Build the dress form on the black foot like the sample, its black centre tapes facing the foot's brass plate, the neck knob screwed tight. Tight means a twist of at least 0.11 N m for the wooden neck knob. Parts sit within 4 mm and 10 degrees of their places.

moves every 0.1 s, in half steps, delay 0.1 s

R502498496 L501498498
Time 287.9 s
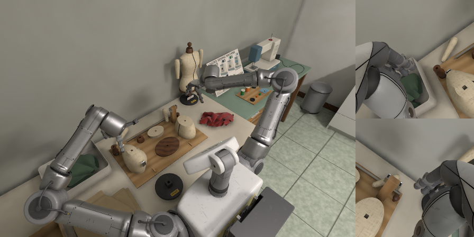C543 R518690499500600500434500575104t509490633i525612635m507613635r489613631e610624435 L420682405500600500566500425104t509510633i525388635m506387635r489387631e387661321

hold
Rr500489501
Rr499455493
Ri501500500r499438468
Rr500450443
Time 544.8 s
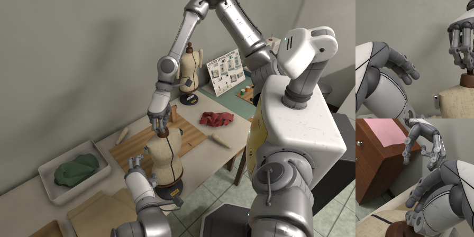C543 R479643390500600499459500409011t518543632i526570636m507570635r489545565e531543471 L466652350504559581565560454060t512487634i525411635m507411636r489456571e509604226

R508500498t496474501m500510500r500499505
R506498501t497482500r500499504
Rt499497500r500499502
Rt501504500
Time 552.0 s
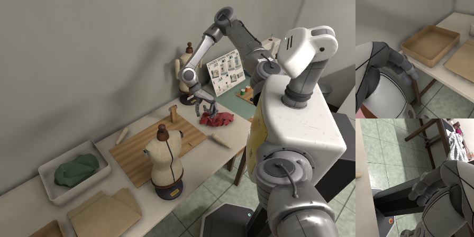C543 R529682448492595469599505490050t513518634i526584635m506584635r489543571e557585512 L467690272492591541598500521060t512487634i525411635m507411636r489456571e544583218

R541572545497464505500
R541572545498462508500
R541574545498462508500e509538512
R541574545498464508500
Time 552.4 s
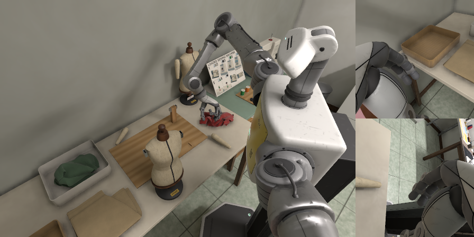C543 R538697458496593465598510517050t513518634i526584635m506584635r489543571e558591514 L467690272492591541598500521060t512487634i525411635m507411636r489456571e544583218

R541574545498464508500
R541572545498464508500
R541572545498464508500
R541572545498464508500e512540507
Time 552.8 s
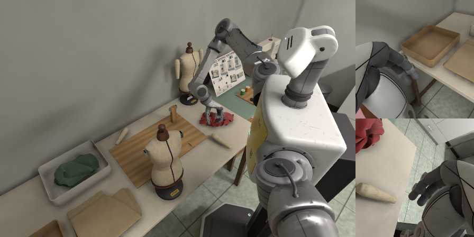C543 R546712467501592462590516541050t513518634i526584635m506584635r489543571e560598516 L467690272492591541598500521060t512487634i525411635m507411636r489456571e544583218

R541572545498464508500e511540506
R541574545499464506500e503540504
R539576542498464508500e495536502
R535576535496468507500
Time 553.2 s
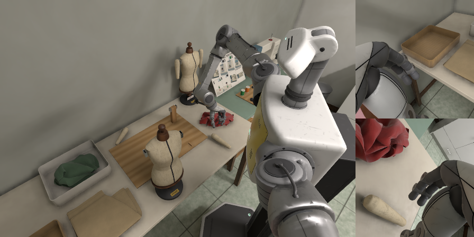C543 R554728476507592460575521562050t513518634i526584635m506584635r489543571e562606517 L467690272491591541598500521060t512487634i525411635m507411636r489456571e544583218

R527574517498478504500
R516570500501490503500
R508558490
R505542491
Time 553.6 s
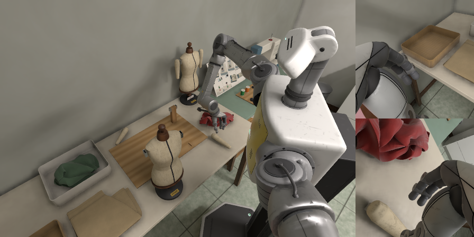C543 R559743479510591460566525571050t513518634i526584635m506584635r489543571e559616516 L467690272492591541598500521060t512487634i525411635m507411636r489456571e544583218

R504522493
hold
hold
hold
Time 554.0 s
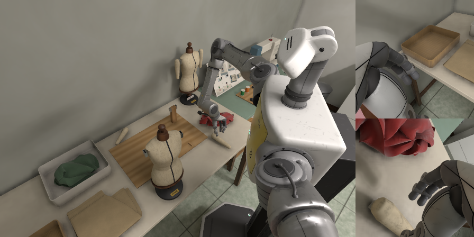C543 R559748478509591460566524571050t513518634i526584635m506584635r489543571e556621515 L467690272492591541598500521060t512487634i525411635m507411636r489456571e544583218

hold
hold
R500498500
L500498500
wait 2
L503500499
hold
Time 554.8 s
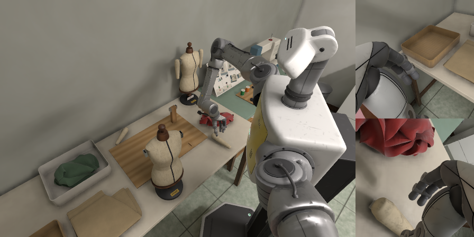C543 R559747478509591460566524571050t513518634i526584635m506584635r489543571e556621515 L467690272492591541598500521060t512487634i525411635m507411636r489456571e543583218

R502508496
R504526489
R504540484
R507542483498500499500
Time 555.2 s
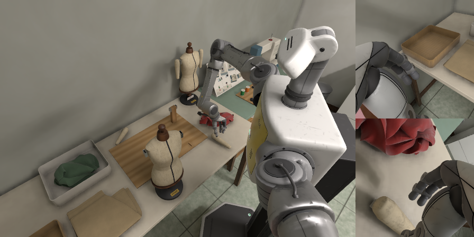C543 R559750477509591460566524571050t513518634i526584635m506584635r489543571e555623515 L467690272492591541598500521060t512487634i525411635m507411636r489456571e543583218

R506538485
R506532485
R504524489502500501500
hold
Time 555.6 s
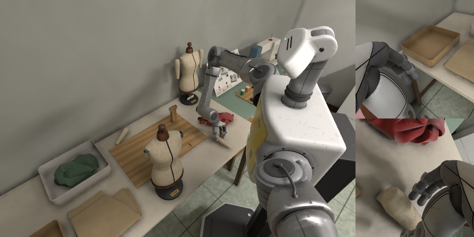C543 R560758473510591460566524571050t513518634i526584635m506584635r489543571e552631512 L467690272492591541598500521060t512487634i525411635m507411636r489456571e543583218

hold
hold
Rt502514501i500494501m500493501
hold
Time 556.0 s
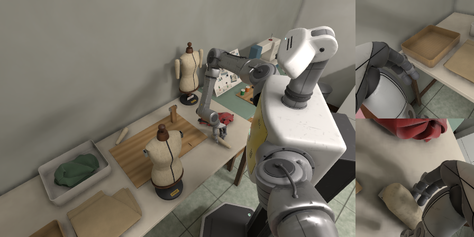C543 R560759472510591460566524571049t513518634i526583635m506583635r489543571e551633512 L467690272492591541598500521060t512487634i525411635m507411636r489456571e543583218

Ri500493500m500492500
Rt501505499i499491499m500491499
Rt501504499i499492499m500491499
Rt501506499i499492500m501491499
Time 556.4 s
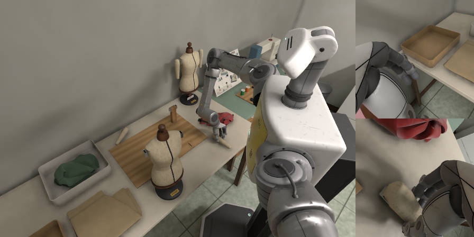C543 R560759473510591460566524571029t515529635i526574636m506574636r489543571e551633512 L467690272492591541598500521060t512487634i525411635m507411636r489456571e543583218

Rt502510498i499493500m501490498
Rt502511497i498492499m500489497
Rt502513497i498490497m499488495
Rt503516497
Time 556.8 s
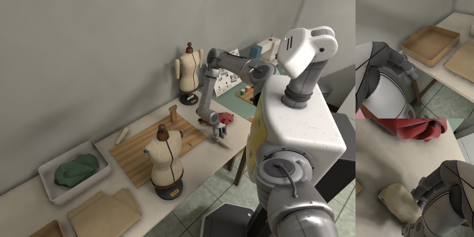C543 R560759473510591460566524571028t515527635i525570636m507571637r489543571e551633512 L467690272492591541598500521060t512487634i525411635m507411636r489456571e543583218

hold
hold
R502478501e498480504
R502456501
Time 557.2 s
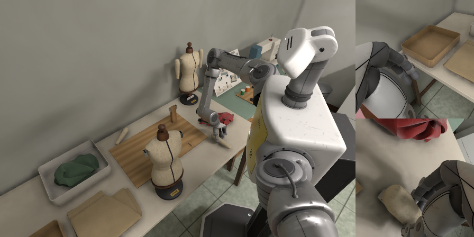C543 R560759473510591460566524571027t514526635i524569636m507569636r489543571e551633512 L467690272492591541598500521060t512487634i525411635m507411636r489456571e543583218

R503438499
R503434499
R503434499
R502440501
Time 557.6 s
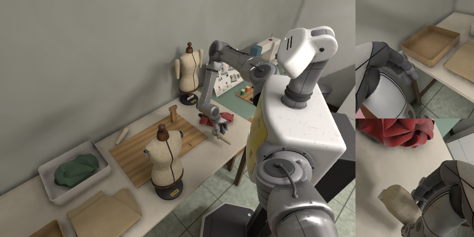C543 R560747473509591460566524571027t514526635i524569636m507569636r489543571e554624514 L467690272492591541598500521060t512487634i525411635m507411636r489456571e543583218

R502450501
R502460501
R503478499
hold
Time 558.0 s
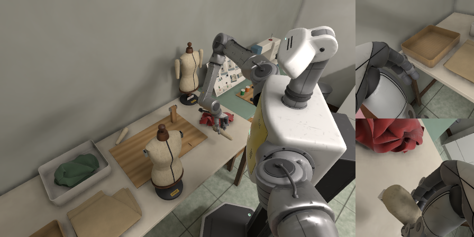C543 R560737473509591460566524571027t514526635i524569636m507569636r489543571e558615516 L467690272492591541598500521060t512487634i525411635m507411636r489456571e543583218

R501498498
hold
hold
R502500501 B500501496
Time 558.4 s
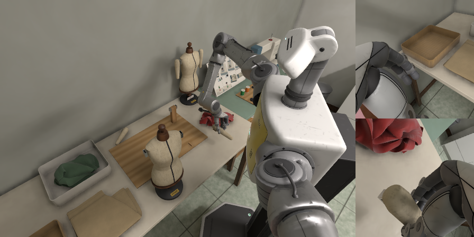C543 R560737472510591460566524571027t514526635i524569636m507569636r489543571e559615516 L467690272492591541598500521060t512487634i525411635m507411636r489456571e543583218

B500503490
B499505482
B499506475
B499508467
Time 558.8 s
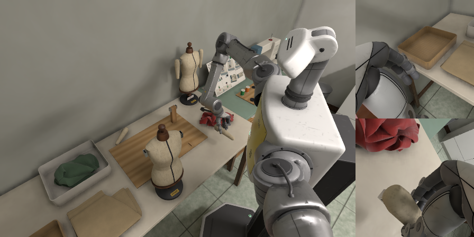C543 R564737472508591460568524569027t514526635i524569636m507569636r489543571e563615516 L464690275493591541598500517060t512487634i525411635m507411636r489456571e540583219

B500510460
B499512453
B499514447
B499516441
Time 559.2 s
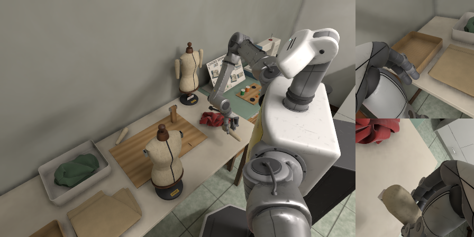C543 R577737471503591459576524560027t514526635i524569636m507569636r489543571e579615514 L453690287498591542600500505060t512487634i525411635m507411636r489456571e524583222

B499517436
B499518430
B499519426
B499520422
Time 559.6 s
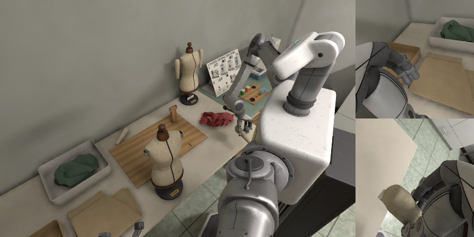C543 R596737464496591459586524545027t514526635i524569636m507569636r489543571e606615507 L440690307506591541599500486060t512487634i525411635m507411636r489456571e498583229

B499521419
B499522415
B499522413
B499522411
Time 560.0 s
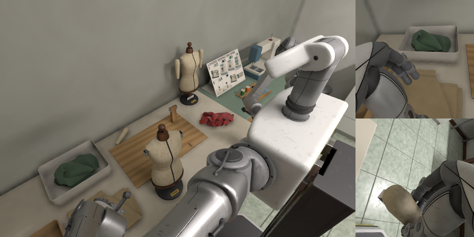C543 R618737452486591461594524523027t514526635i524569636m507569636r489543571e637615492 L430690336515591539593500464060t512487634i525411635m507411636r489456571e468583246

B500523411
B500523411
B499523412
B499522413
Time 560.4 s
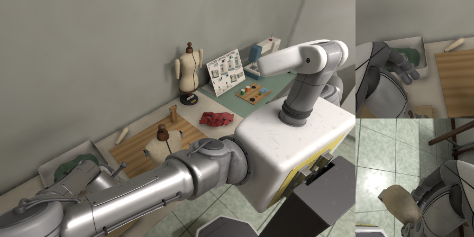C543 R638737433477591466597524499027t514526635i524569636m507569636r489543571e666615467 L426690369525591534581500441060t512487634i525411635m507411636r489456571e441583272

B499522415
B499521417
B499520421
B499520424
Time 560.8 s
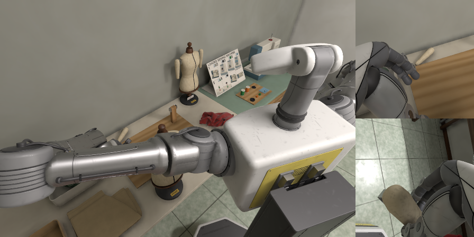C543 R652737411469591473594524475027t514526635i524569636m507569636r489543571e688615437 L431690399532591527564500424060t512487634i525411635m507411636r489456571e422583302

B499519429
B499517434
B499515439
B499514445
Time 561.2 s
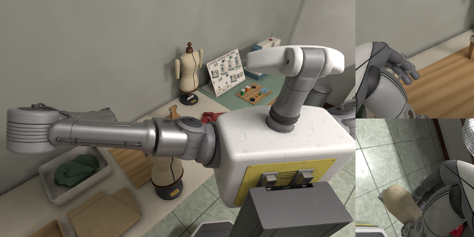C543 R659737391465591479587524457027t514526635i524569636m507569636r489543571e700615408 L440690423537591520548500412060t512487634i525411635m507411636r489456571e411583331

B499513451
B499511459
B499509466
B500507472
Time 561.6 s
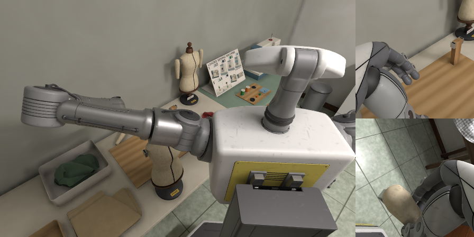C543 R661737377462591484581524446027t514526635i524569636m507569636r489543571e704615387 L449690438539591515536500407060t512487634i525411635m507411636r489456571e408583352

B500505480
B500503488
hold
hold
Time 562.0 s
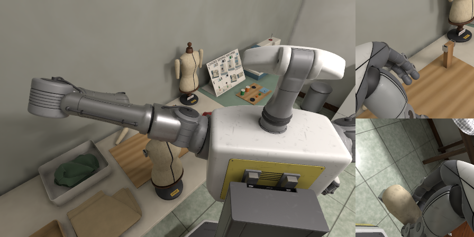C543 R662737372461591486578524442027t514526635i524569636m507569636r489543571e705615378 L453690444540591513531500405060t512487634i525411635m507411636r489456571e408583361

hold
hold
R500498500500502500500
R495492509502510496500
R490484522504518493500
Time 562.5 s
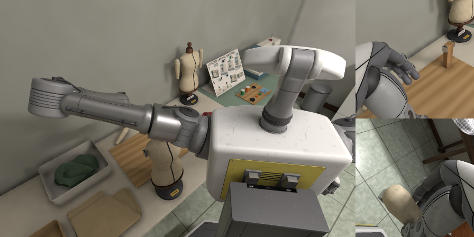C543 R662737372461591486578524442027t514526635i524569636m507569636r489543571e705615378 L453690443540591513531500405060t512487634i525411635m507411636r489456571e408583362

R484476533506526489500
R482472538505532487500
R480470541506534485500
R479472543508534486500
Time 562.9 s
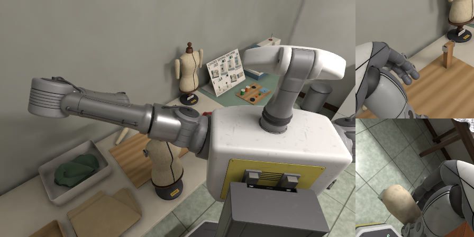C543 R660733378467594495568521430027t514526635i524569636m507569636r489543571e705613379 L453690443540591513531500405060t512487634i525411635m507411636r489456571e408583362

R479472543508536486500
R479470543508536486500
R479470543506534485500
R479472543505534487500
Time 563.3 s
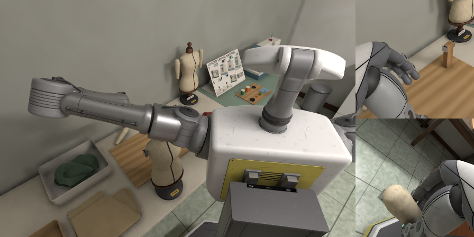C543 R656727388477597508550518416027t514526635i524569636m507569636r489543571e703611383 L453690443540591513531500405060t512487634i525411635m507411636r489456571e408583362

R479472543507536488500e485490528
R477472542508536486500
R475472541506536485500
R473472540503536486500
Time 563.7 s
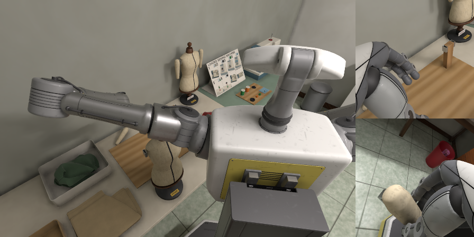C543 R652721398490598516530518406027t514526635i524569636m507569636r489543571e700609389 L453690443540591513531500405060t512487634i525411635m507411636r489456571e408583362

R472470539503536486500
R470472538502534488500
R466472536502534488500
R465472535501536487500
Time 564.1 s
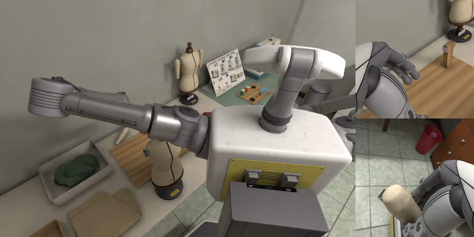C543 R646715407505598518507518402027t514526635i524569636m507569636r489543571e696609395 L453690443540591513531500405060t512487634i525411635m507411636r489456571e408583362

R463472534498536487500
R462472532498536487500
R459472530498536487500
R457474529495536488500
